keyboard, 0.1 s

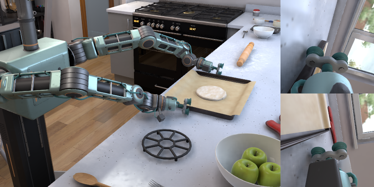R 202 626 1120, 99 13 -2, 13 -99 0, 40. L 436 628 1525, 87 14 -48, 12 -99 -8, 40. Camera 668, 0 45 89, 100 1 0

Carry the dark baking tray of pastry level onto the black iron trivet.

R> f2
